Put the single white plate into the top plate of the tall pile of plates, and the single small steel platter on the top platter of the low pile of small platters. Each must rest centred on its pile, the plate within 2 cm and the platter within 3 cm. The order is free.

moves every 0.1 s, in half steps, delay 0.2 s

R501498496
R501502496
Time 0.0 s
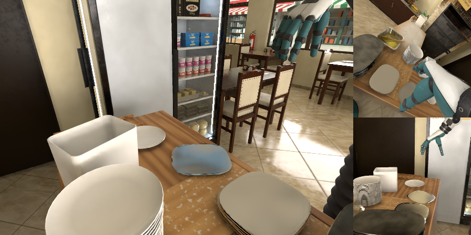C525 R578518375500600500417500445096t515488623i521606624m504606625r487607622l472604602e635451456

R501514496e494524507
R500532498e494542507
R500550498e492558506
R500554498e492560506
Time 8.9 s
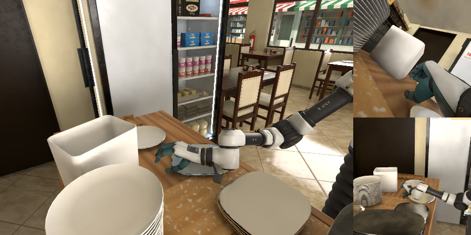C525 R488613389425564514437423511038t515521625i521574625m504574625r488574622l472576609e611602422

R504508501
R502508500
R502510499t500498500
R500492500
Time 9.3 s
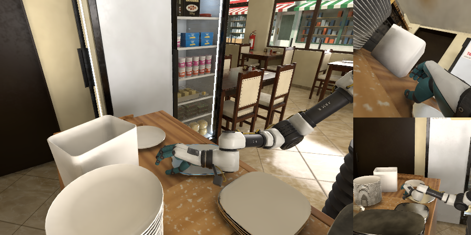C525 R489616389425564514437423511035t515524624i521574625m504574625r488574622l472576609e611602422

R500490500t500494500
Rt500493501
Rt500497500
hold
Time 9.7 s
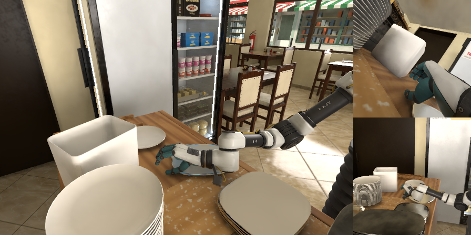C525 R488615389425564514437423511037t515521624i521574625m504574625r488574622l472576609e611602422

hold
R513496507t500497501
R523496514
R532496520
R538496522t499497500
R544496530t499496500
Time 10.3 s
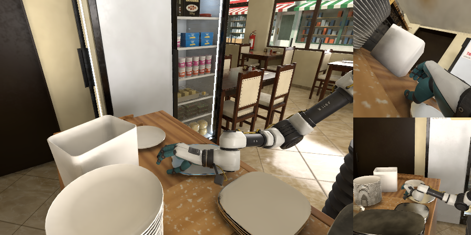C525 R491615390425564514437423511038t516521624i521574625m504574625r488574622l472576609e613603426

R550498533
R553498536500500500500t498496500
R553496534
R539490524
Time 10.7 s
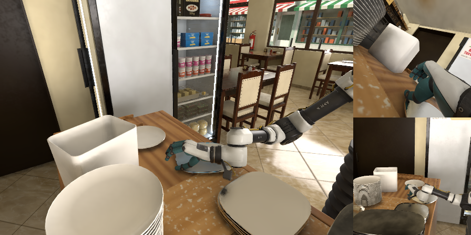C525 R499615396425564514437423511038t516521624i521574625m504574625r488574622l472576609e618603437

R526482513
R513468505500500502500t499499500
R515462506t500501500r500499500l500499500
R532468514500498508500t501508499i500497500m500498500
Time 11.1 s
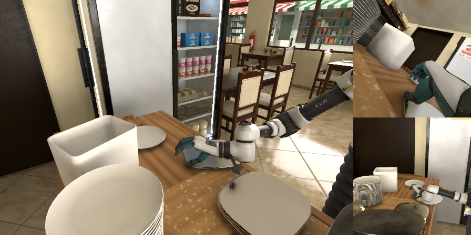C525 R506614400425564514437423511041t514518624i521574625m504574625r488574622l472576609e621602443

R555484526503498513500t502516497i500493499m500496499
R579496540504498517500t502523495i500489498m500494499
R593498548503498519500t500496501i500502500m500501500
R604500553503496521500
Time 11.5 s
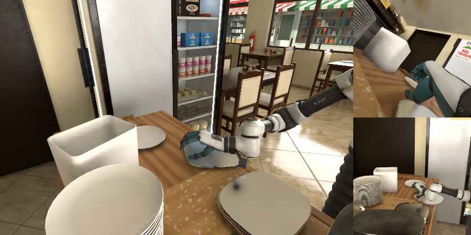C525 R513609404421559514441420510026t516529623i521568625m504571625r488573622l472575609e626597455

R604500553503496521500m500503501
R606500553504496524500i500502501
R605498551504496524500
R605500551502496523500
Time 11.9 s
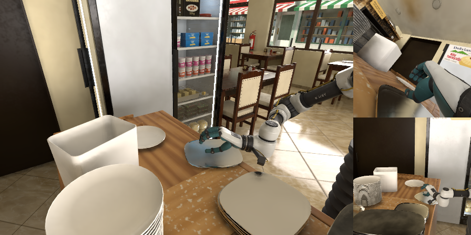C525 R530609413414549512451413508034t515523624i521572625m504572625r488573622l472575609e634589468

R602500552502498523500
R602502554502498523500
R600502552504498524500
R586508544504498524500
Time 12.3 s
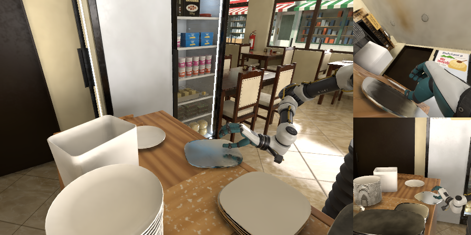C525 R553608425406533511467406504036t515521624i521572626m504572625r488573622l472575609e647578481

R567514535504498526500
R540528520506498526500
R521540507508500527500
R506550500509500529500
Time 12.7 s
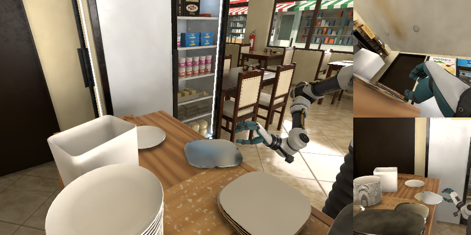C525 R569610433402517509483402501036t515521624i521572626m504572625r488573622l472575609e667584479

R503552497509500529500
R503546497506500524500
R503532495506500518500
R501516496503498511500
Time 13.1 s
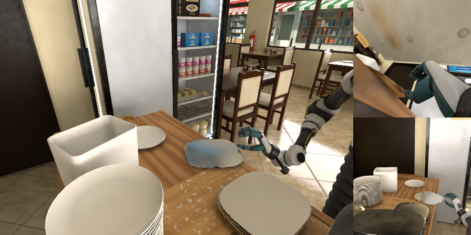C525 R571619434401498510502400495036t515521624i521572626m504572625r488573622l472575609e676601462

hold
R500498498
hold
hold
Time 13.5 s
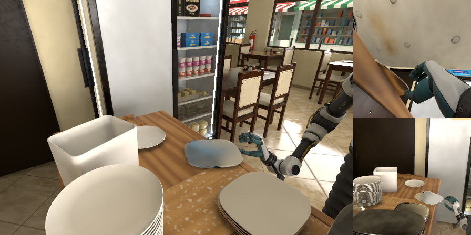C525 R571622433401491509509401494036t515521624i521572626m504572625r488573622l472575609e676605458

R499498498
R497498497t500505500i500494500m500495500r500495500l500496500
R487498493
R476498488t500505500i500495500m500495500r500495500l500495500
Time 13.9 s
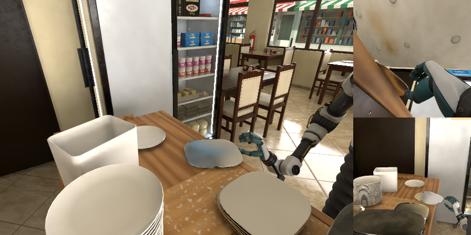C525 R571622433401491509508401494035t515522624i521572626m504572625r488573622l472575609e676605458

R463498483t500503499i500497499m500499499r500496500l500496500
R456498479t501511497i500493498m500497499
R454496478t500502500i500498500m500499500r500499500
R456496479t500508498i500496499m500497499
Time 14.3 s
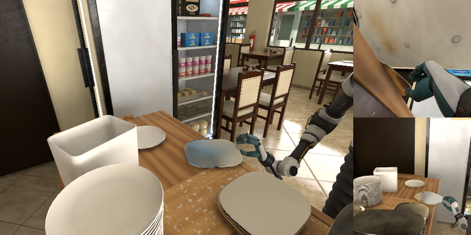C525 R567622432401491509509401494024t515527624i521566625m504567625r488567622l472569609e673606456

R461498482t501513496i500493498m500495499
R468498486t499496502i500503501m500500501
R482498491t499490503
Rt499488503i500507502m500503501
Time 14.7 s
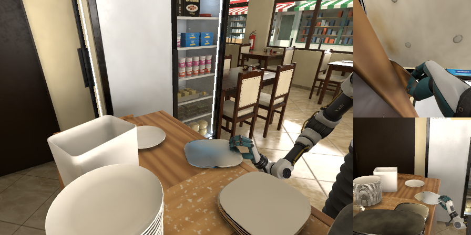C525 R558622428401491509509401494009t516538622i521559624m504563624r488566622l472568609e667609452

Rt500496500i500502500
Rt500506500i500494500m500495500r500495500l500494500
Rt500507500
Ri500494500m500494500r500494500l500494500
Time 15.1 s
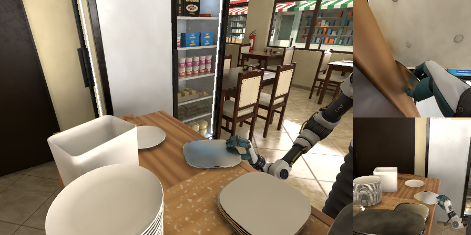C525 R556622427401491509508401494022t515528624i521565626m504565625r488566622l472568610e665610451

Rt500505500i500493500m500494500r500494500l501494500
Rt500505500i500494500m500494500r500494500l501494500
Rt500505500i500493500m500494500r500494500l500494500
Ri500498499r500494500l500495500
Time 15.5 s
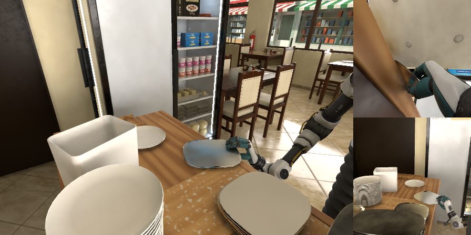C525 R556622427401491509508401494006t515536625i521557626m504557626r488558622l472559610e665610451

Rt501511496i499491497m500497498r500493500l500494500
R499498498t503523490i499486494m500494496r501496498
R499488498502502500500t504531484i498481491m501492495r501493497l501497499
R499476498505502505500l501498499
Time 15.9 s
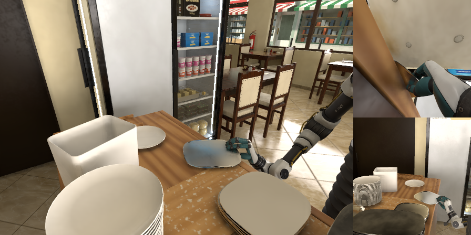C525 R556622427401491509509401494003t515537625i521555626m504554626r487553623l472553610e665610451

R501458496508500508500t503532485i496482492r501495498l501497499
R501448496510500511500t500532485i492484493m500495498l500498499
R500440498509502513500i495482492l502498499
R500442498509502513500i501479491m500493497l501499500
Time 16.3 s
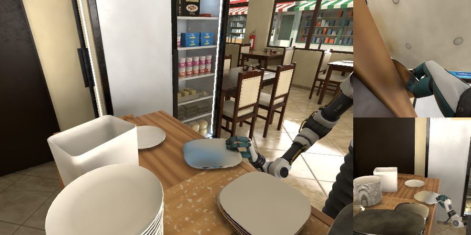C525 R556618427401488510511401491001t518537624i524553626m505552624r487551622l472552610e665609453

R500452498510502511500
R500464498508500508500
R500478498
R500490498501500504500t498530486l501498499
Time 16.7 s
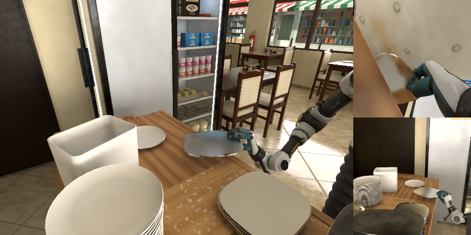C525 R556607427402480509518403483000t519539624i523555626m504553625r488551622l473551610e662604461

hold
hold
hold
hold
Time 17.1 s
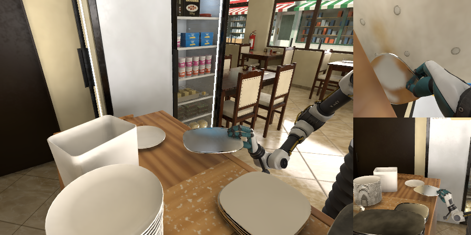C525 R556605427403478509520404482000t518539624i523555626m504553625r488551622l473550609e662604461

Rt497530486l502499499
R499498498
hold
Rt496530486m500494497l501500500
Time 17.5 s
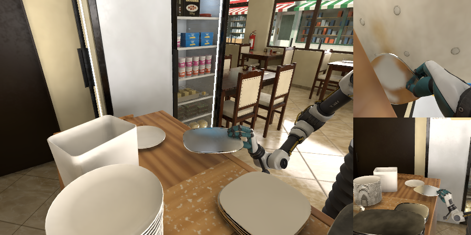C525 R556605427403478509520404482000t518538624i523554626m504553625r488551622l473551609e662604461

hold
hold
R506496485500496500500
R512494470500488500500
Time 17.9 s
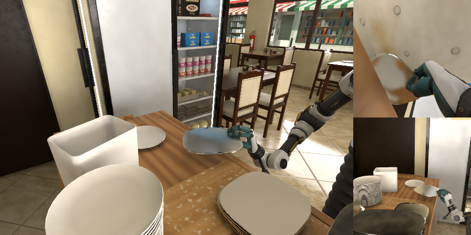C525 R556606427403478509520404482000t518538624i523554626m504553625r488551622l474552609e662604460

R521488450500480498500
R529484435501472496500
R539480419501466496500
R543480412501462494500t495530485
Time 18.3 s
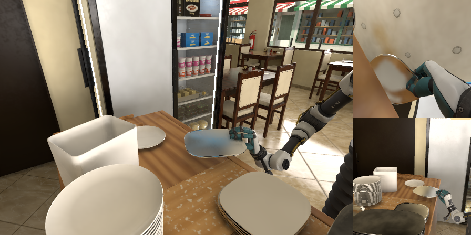C525 R557605422402479503520404483000t518538624i523554626m504553625r488551622l473552609e664605459

R546478406501460494500
R544478404502458492500
R544476406502458490500
R543474410505460489500
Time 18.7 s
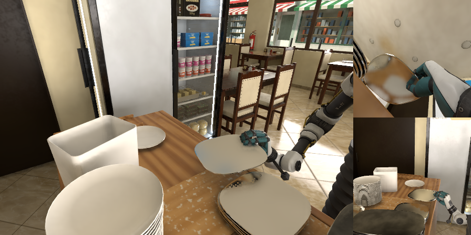C525 R567601402404484476520403488000t517538624i523554626m504553625r488551622l473552610e673607455

R541474419505462489500
R535482433504468491500
R524504452502476492500t495530485r500495497
R513524472501486496500
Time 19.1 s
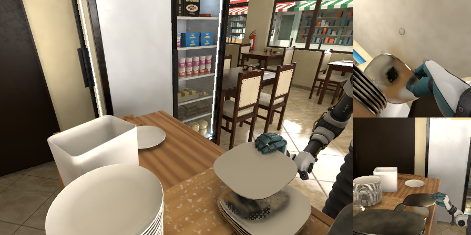C525 R574598387411491455516402489000t517538624i523554626m504553625r488551622l473552610e679609450

R505534487499492496500
R501532496499498496500
R500528498497498495500
R500526498497500495500
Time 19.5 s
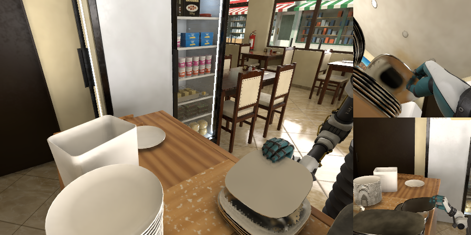C525 R578602380417495445512401490000t517538624i523554626m504553625r487551622l473552610e681611445

R500526498498500493500
R499528498498500493500t494530485i497479490m501494497r502495498l500499499
R499526498498498493500
R499524498500500494500t497523490i498485493m501495498r501496498
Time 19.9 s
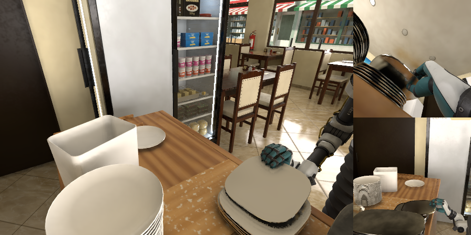C525 R578608380417498445508401492000t516538624i522554626m504553625r487551621l474552609e682612442

R500514498t500508497i501494498m500498499r500498499
Rt502499500i504502500m499501500r499501500l501501501
Rt502497500i502503500m499503500r499503500l500504501
Rt501496500i501505500m500505500r500505500l499506501
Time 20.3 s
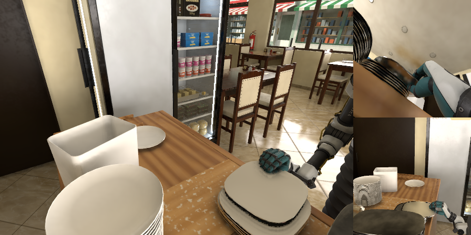C525 R577612380417500445505400493002t515537624i520554626m504553625r488552622l473551609e682613441

Rt500490500i500513500m500511500r500514500l500512500
Rt500493500i500510500r500512500l500509500
Rt500496500i500505500m500506500r500507500l501506499
Rl499505500
